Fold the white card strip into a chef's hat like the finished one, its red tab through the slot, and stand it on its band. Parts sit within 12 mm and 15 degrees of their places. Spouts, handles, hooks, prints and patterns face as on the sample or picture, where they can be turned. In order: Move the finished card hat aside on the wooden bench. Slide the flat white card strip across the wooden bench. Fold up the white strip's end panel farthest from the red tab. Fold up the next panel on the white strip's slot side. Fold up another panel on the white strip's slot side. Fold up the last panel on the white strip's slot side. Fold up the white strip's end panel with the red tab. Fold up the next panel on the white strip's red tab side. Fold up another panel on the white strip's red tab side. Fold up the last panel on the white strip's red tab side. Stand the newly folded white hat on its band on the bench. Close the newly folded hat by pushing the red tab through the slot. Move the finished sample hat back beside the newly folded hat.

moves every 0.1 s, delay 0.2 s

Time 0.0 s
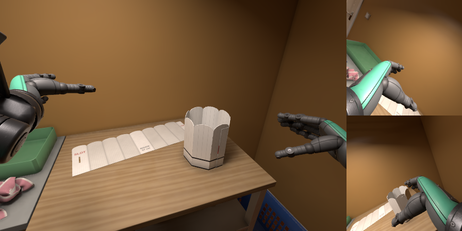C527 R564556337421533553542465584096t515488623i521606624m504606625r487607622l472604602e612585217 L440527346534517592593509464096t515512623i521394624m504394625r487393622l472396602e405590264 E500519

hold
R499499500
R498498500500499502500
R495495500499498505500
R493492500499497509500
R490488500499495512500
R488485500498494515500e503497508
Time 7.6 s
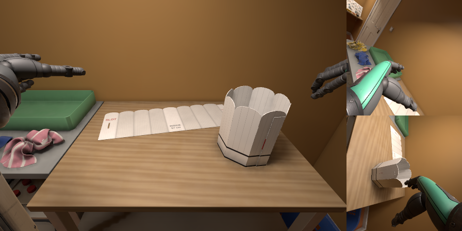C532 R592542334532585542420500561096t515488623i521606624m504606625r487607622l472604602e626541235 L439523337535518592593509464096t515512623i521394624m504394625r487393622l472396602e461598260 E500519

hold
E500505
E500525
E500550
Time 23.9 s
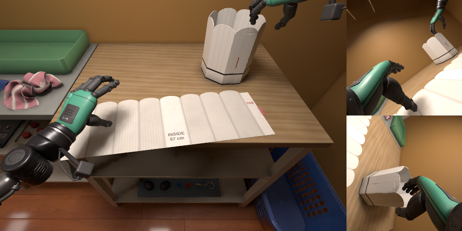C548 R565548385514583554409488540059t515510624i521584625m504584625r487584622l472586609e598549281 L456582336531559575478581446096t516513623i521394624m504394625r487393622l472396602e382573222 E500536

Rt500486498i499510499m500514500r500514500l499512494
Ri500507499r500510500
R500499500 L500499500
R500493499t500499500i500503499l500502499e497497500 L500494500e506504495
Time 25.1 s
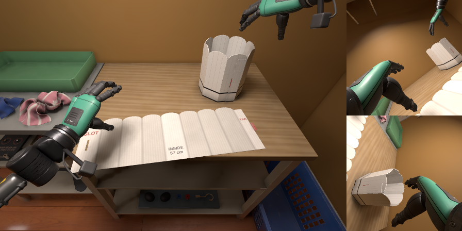C544 R565548392513582555409488540096t515488623i521606624m504606625r487607622l472605602e593552287 L456582343531558576478582446096t516513623i521394624m504394625r487393622l472396602e388584224 E500536

R500488500499500500500e492481497 L500488500499500500500e511489495
R500496501e493489498 Le510495495
R500502501
hold
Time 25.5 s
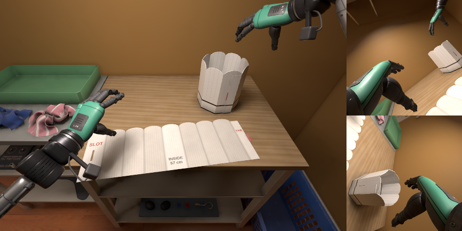C542 R565552396513583554409488541096t515488623i521606624m504606625r487607622l472605602e589553291 L456586347531558575478581446096t516513623i521394624m504394625r487393622l472396602e392589226 E500536

L500499501
hold
hold
Re504496499
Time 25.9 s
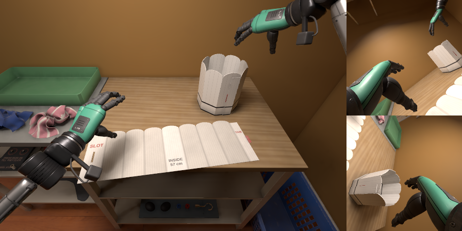C542 R565553397513583554409488541096t515488623i521606624m504606625r487607622l472605602e588553290 L456587347530559575478581445096t516513623i521394624m504394625r487393622l472396602e393589225 E500536

Re509492497
R501499500e512489495
Re513488495
R500499498501499500500 L500503500
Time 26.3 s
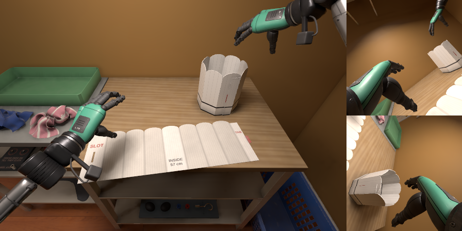C542 R565553397514583554409488541096t515488623i521606624m504606625r487607622l472605602e590552290 L456587347530559575478581446096t516513623i521394624m504394625r487393622l472396602e393589226 E500536

R495500493504497498500e512502492 L500512499
R488502487507494495500 L500523499
R483504479510491492500 L500534499
R478504473512489492500 L500534499
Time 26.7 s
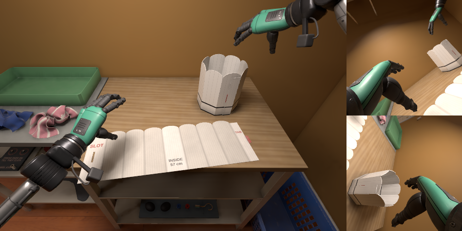C542 R563553395514581558408489538096t515488623i521606624m504606625r487607622l472605602e595549287 L456590347530559575478581446096t516513623i521394624m504394625r487393622l472396602e394590225 E500536

R474504469513487493500 L501520499
R471504467512486494500 L500506499
R469504464512486496500
R466505462512486498500
